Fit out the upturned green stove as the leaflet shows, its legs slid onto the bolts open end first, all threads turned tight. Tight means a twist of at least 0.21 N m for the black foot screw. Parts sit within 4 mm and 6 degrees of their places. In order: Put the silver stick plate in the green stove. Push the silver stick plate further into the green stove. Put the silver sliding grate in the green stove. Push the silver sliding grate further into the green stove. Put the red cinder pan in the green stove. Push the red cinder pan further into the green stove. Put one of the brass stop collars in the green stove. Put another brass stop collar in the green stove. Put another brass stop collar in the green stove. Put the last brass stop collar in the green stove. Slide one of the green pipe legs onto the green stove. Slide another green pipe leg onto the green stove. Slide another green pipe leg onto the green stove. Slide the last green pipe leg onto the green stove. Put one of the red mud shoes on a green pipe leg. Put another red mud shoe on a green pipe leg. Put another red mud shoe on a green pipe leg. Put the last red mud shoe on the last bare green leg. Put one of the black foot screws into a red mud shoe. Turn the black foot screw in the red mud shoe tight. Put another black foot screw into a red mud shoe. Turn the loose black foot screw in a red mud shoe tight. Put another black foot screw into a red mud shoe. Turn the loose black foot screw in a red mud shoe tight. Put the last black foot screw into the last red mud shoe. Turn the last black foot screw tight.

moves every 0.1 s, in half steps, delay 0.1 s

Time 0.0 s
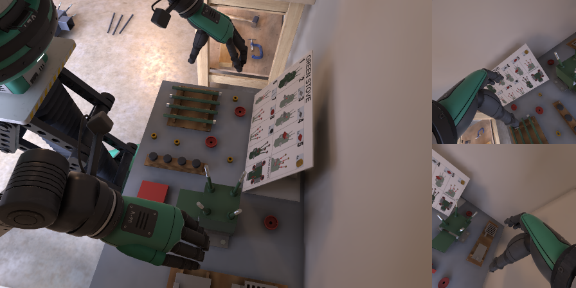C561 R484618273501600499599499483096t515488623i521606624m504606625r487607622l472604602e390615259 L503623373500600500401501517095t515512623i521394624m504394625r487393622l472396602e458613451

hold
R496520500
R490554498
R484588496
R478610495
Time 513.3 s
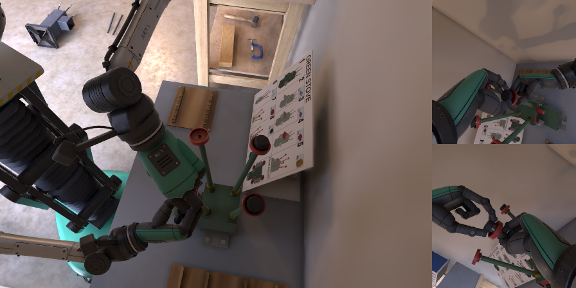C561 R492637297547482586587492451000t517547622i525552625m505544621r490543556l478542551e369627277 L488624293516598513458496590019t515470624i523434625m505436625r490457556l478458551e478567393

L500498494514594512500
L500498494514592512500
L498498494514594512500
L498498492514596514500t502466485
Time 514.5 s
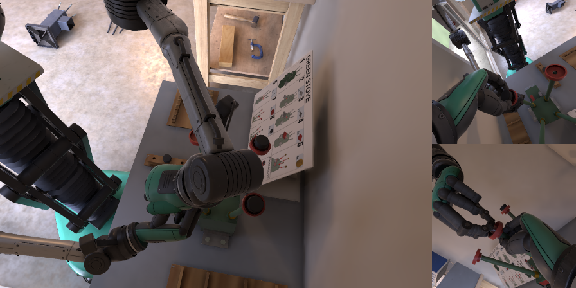C561 R492637297547482586587491451000t516547622i523553625m505544622r490543556l478542551e369627277 L489623293516598510596487474019t515471624i523435625m505437624r490457556l478458551e469566351

Ri496480490
Lt501466485m501514494
L498498496500500500500
Rt505534478m499489492
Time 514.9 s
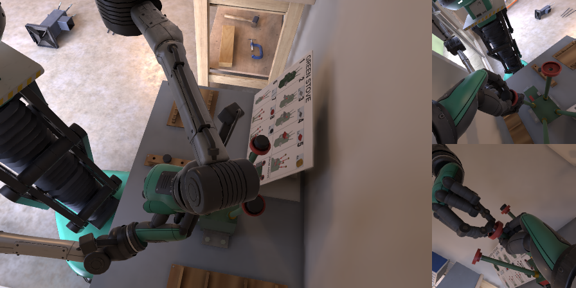C561 R492637297547482586586491451000t516547622i523553625m505544622r490543556l478542551e369627277 L489623293516598510595487471020t514471624i523435625m507436625r490457556l478458551e469566350

L496500496
hold
Rm499489493 L498498496
hold
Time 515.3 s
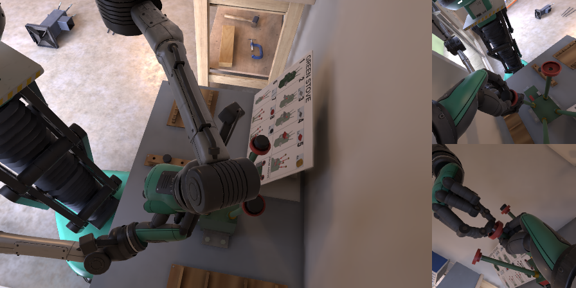C561 R492637297547482586587491451000t516547622i523553625m505544622r490543556l478542551e369627277 L489623293516598510595487472020t513471624i524435625m507436625r490457556l478458551e469566350

hold
Rt505533478i496481490
Rt504532477i497482490 Lt503468487i498517494m499514494
Rt505533478i496481490 L494500496500498498500t501484496i499508498m500507498
L492500496500494498500t501500500i499500500m500500501
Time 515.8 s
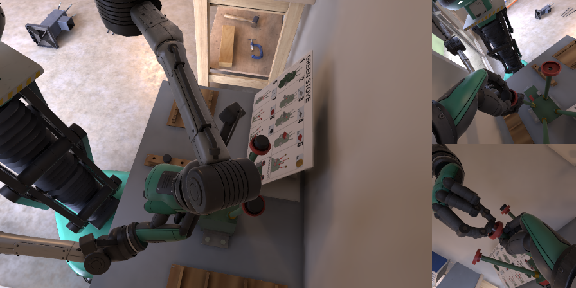C561 R492637297547482586587491451000t516547621i519554625m505544622r490543556l478542551e369627277 L489623293517598510595487472020t513471624i525436625m507436625r490457556l478458551e469566350

Rt505533479i499478489 L494500494498478498500t500501500i499498500m500499500
Rt505533479 L498498494496458496500t500500499i499497500m500498500
L500496496492446494500t500500499i500497500m500497499
L502496496490442492500t501501499i500497500m500496500
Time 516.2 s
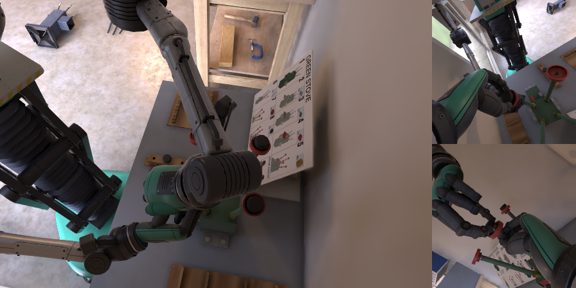C561 R492637297547482586587491451000t516547621i524552625m505544622r490543556l478542551e369627277 L489623292516598511599484494025t513474624i523433625m507434625r490457556l478458551e472567357

L502496498490440492500t501502500e526500565
L500498498490440494500t501503500i500499500r500501501l500501501
Ri494479489 L500498496490442494500t501502500r500501502
L500498496490442492500r500502506l501502505e514496566
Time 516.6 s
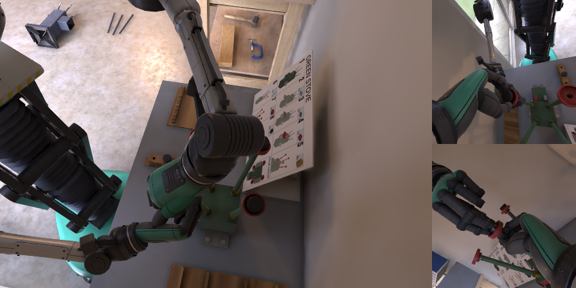C561 R492637297547482586587491451000t516547621i524552625m505544622r490543556l478542551e369627277 L489623293516598511590480538030t514477624i523431625m507431625r490457556l478459551e477567371

L498498498490442492500t501499500r500501504l501501503
Ri494478489 L498498498490442494500
L498500496490442494500r500500502l500500502
L498500496490442492500e503486548
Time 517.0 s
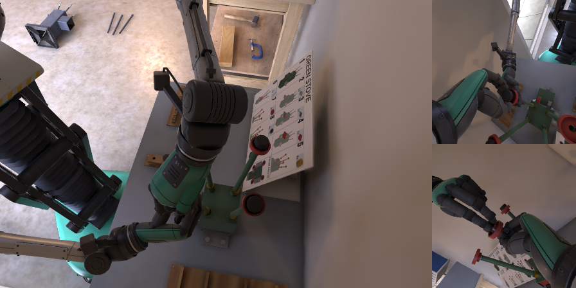C561 R492637297547482586587491451000t516547621i524553625m505544622r490543556l478542551e369627277 L489623293516598511564481574030t515476624i524431625m507431625r490459561l479460555e479566384

Ri495478488m499490494 L498498498490434492500r500500502
Ri495477488 L498498498488422490500r500500502l500500502
L498498498486414490500
L496498496486410490500e499500522
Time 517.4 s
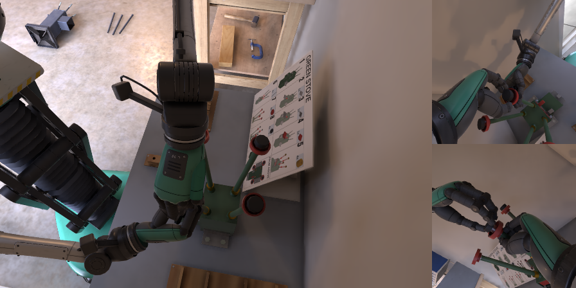C561 R492637297547482586587491451000t516547621i523553625m505544622r490543556l478542551e369627277 L489623293517598512516486598030t515476624i524430625m507431625r490459563l478460557e479563394

Re494500496 L496498496486408488500r500501501
L496502496484404488500
L498496494484398486500
L496504496484390486500
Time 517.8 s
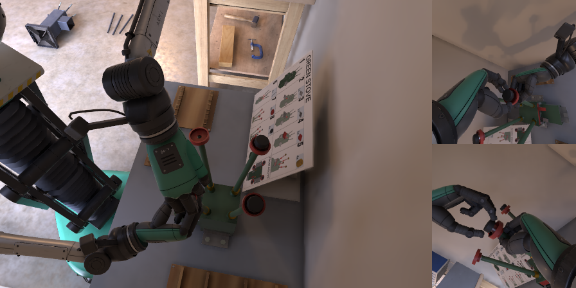C561 R492637297547482586587491451000t516547621i523553625m506544622r490543556l478542551e369627277 L489623294516598511448499585030t515476624i524431625m507431625r490460565l478460558e479564391

Ri495477487 L496500494482386487500r500500501l501500501
L496500494484384486500
L494502494486384486500e479534391
Ri494477487 L492504496488404488500l500501501e477518407
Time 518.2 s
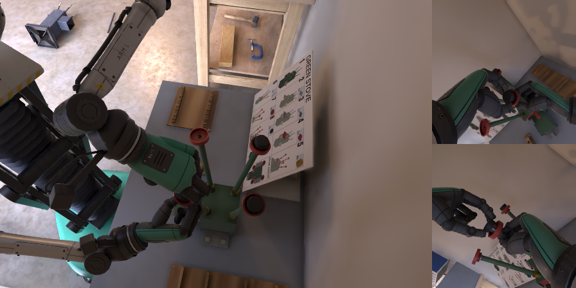C561 R492637297547482586587491451000t516547621i524552625m506544622r490543556l478542551e369627277 L489623293516598510402514517030t515476624i523431625m507431625r490460565l479460559e477571372

L494502496496450492500i500499500e487502450
hold
L498500498502498500500
Ri494476487m499491494
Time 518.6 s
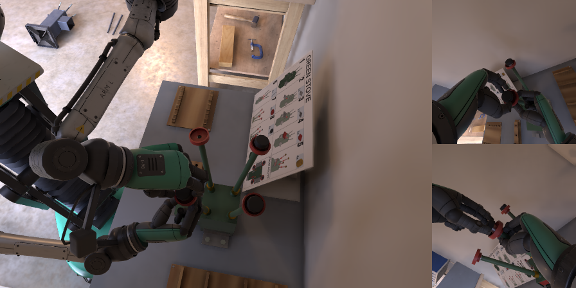C561 R492637297547482586587491451000t516547621i524552625m506544622r490543556l478542551e369627277 L489623293517598511403519484030t515476624i524430625m507431625r490460566l479461560e475571366

L496500496
hold
Rm499491495 Lt500499500i500501500m500502500
L498500496502502500500t500496500i500506500m500505500
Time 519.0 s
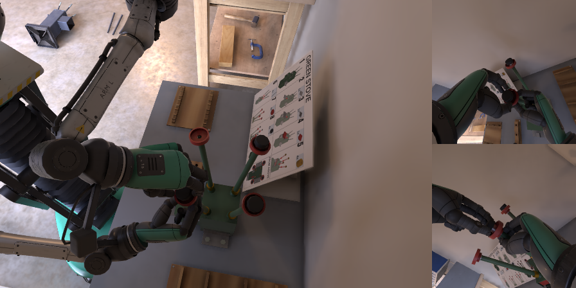C561 R492637297547482586587491451000t516547621i523552625m506544622r490543556l478542551e369627277 L488623293517598511403518484030t515476624i524430625m507431625r490460566l479461560e475571366

L496500496502506502500i500503500
L496498494502512502500i500503500m500505500
L498498494504522502500t500500501i500498500m499500500
L500500496510556506500t501487497i499507498m499507497r500500499l500499499
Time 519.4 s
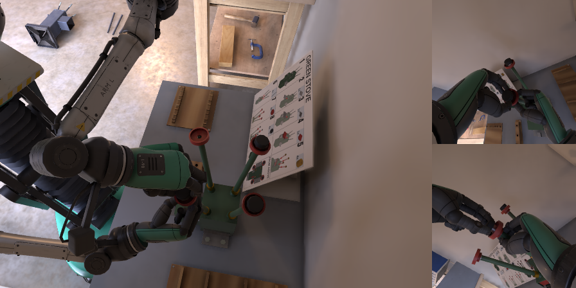C561 R492637297547482586587491451000t516547621i523552625m506544622r490543556l478542551e369627277 L488623293516598511402517491024t515473624i524432625m507435626r490460566l479461560e476571368

Ri495475486 L500500496514592512500t503471490i498515496m499514494r500500497l501500497e520470583
L500498496516610514500t503469487i498516495m500516493
L500498496518612513500t504466484i498517494m500517492r500500497l501499497
L500498496518610511500t504463482i498519493m499518491r500500497l501500497e502478580
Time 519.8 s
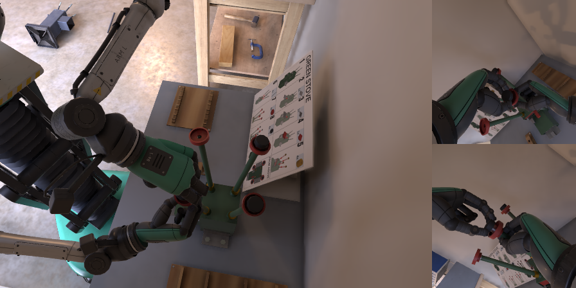C561 R492637297547482586587491451000t516547621i522553625m506544622r490543556l478542551e369627277 L488624293516598512417506556020t516470624i524434625m506436625r490460563l479461557e479565386

L500498494516608512500t504462481i497520493m499520490l501500498e500468560
L500498494514600514500r500500497l500500498
L500498494514592512500l500500498
Ri495476487 L498498494512588512500t504464482i497519493m497519490r500499497l500500498
